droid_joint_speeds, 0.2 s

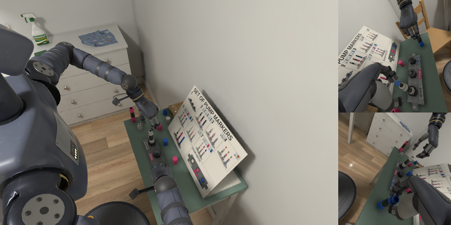R joints 59 45 -103 119 50 -35 3, 337 -55 93, 0 0 -100, 17 99 0, 18, tips 15 29 125, 24 62 126, 6 62 126, -10 40 66, -21 39 59. L joints 40 70 -69 118 78 -39 -21, 405 217 148, -1 -2 -100, -47 88 -1, 43, tips 15 -18 124, 24 -76 125, 7 -75 125, -10 -40 64, -22 -40 58. Torso joints 824. Camera 243 -423 929, 26 63 -73, 91 -41 -3

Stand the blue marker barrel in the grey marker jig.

[0.02, 0.00, 0.01, 0.02, 0.02, -0.02, 0.00, 0.99, 0.005, 0.046, -0.011, -0.001, -0.024, -0.005, -0.003, -0.018, -0.010, 0.000, -0.005, -0.010, -0.002, 0.000, -0.014, 0.03, 0.54, 0.16, 0.05, 0.93, -0.06, -0.91, 0.55, 0.000, 0.000, 0.000, 0.000, 0.000, 0.000, 0.000, 0.000, 0.000, 0.000, 0.000, 0.008, 0.000, 0.000, 0.000, 0.000]
